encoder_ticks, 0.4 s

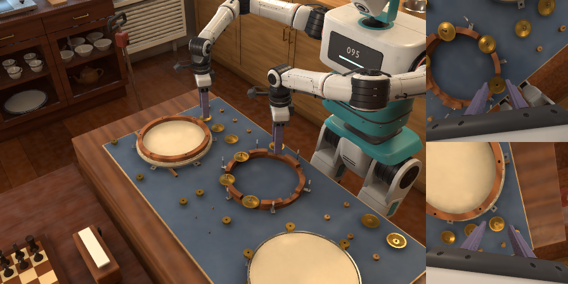R joints 108 67 -118 98 -85 78 -129, 451 -397 54, 0 0 -100, -39 -92 0, 64. L joints 103 1 -106 94 -77 74 -123, 376 -60 67, 0 0 -100, -54 -84 0, 49. Torso joints 384. Base. Camera 1104 763 953, -40 -67 -62, -84 54 -5
3282,2811,702,3163,1086,2933,586,64,3225,2061,842,3121,1167,2888,643,49,384,0,0,2048

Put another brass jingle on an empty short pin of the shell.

3256,2806,697,3160,1074,2904,589,64,3207,2064,828,3124,1149,2869,645,43,384,0,0,2048
